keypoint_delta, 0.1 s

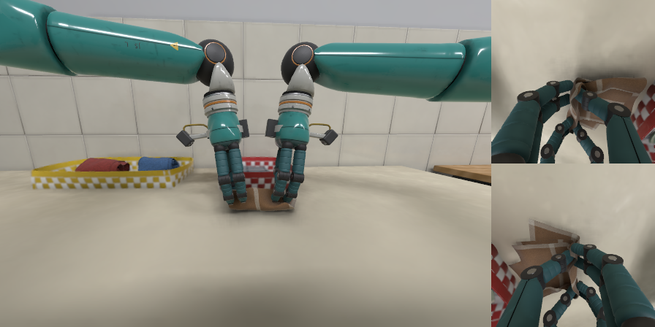R 67 120 292, -14 98 -15, 4 -15 -99, 0, tips 0 -7 146, 12 5 147, -12 6 148. L -18 120 286, 16 98 -13, -4 14 99, 0, tips 0 8 143, 12 -8 144, -12 -8 145. Base. Head -3 12. Camera 936, 0 21 98, 100 0 0

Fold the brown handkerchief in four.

R500502498500501504500499496t500515493i500490495m500487494 L500502498t500493497i500505498m500505498 B500500500
